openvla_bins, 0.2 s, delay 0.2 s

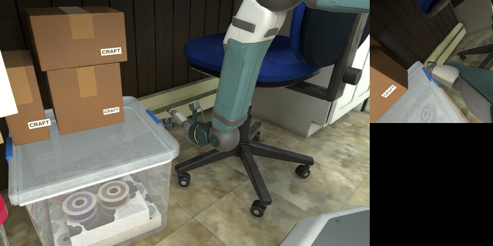R -84 15 838, -97 12 22, 19 -25 95, 6, tips 50 86 78, 21 109 123, 4 106 125. Camera 741, 3 -88 -48

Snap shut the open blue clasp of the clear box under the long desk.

144 134 114 130 127 129 251 108 102 133 128 130 128 128 129 128
